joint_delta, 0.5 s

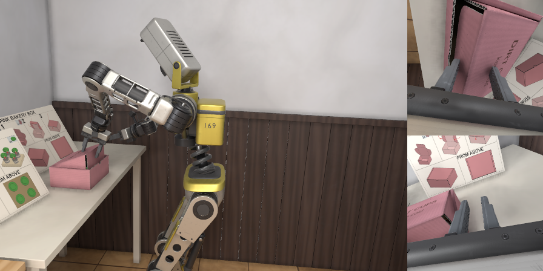R joints 59 53 -97 144 -14 -107 101, 405 -213 165, 90 -26 -35, -28 -96 -2, 22. L joints 117 2 -127 100 -91 44 4, 454 -45 139, 35 -15 -92, 93 -3 36, 53. Torso joints 414. Base. Camera -85 1388 602, 3 -97 -24, -100 -4 4

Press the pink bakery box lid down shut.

R500500500501500499500500 L497499500496505503493531 B500500500
